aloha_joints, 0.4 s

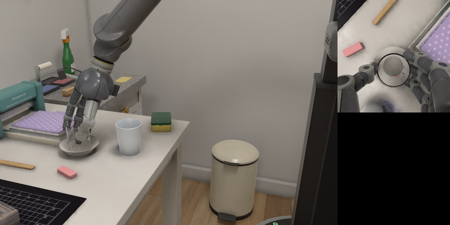R joints 71 64 -6 74 -139 -28 -133, 300 -726 66, 24 -32 -92, -79 -62 0, 58, tips 0 -42 176, 30 27 178, 0 39 178, -30 28 178. Torso joints 820. Camera 1012 -217 448, -88 -30 -37, -33 95 0
[1.246, 1.114, -0.099, 1.284, -2.423, -0.481, -2.324, 0.38, 0.000, -0.042, 0.176, 0.030, 0.027, 0.178, 0.000, 0.039, 0.178, -0.030, 0.028, 0.178, 0.820]

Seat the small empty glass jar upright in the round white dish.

[1.246, 1.114, -0.098, 1.285, -2.423, -0.480, -2.325, 0.51, 0.000, -0.056, 0.176, 0.030, 0.049, 0.179, 0.000, 0.053, 0.178, -0.030, 0.050, 0.179, 0.820]
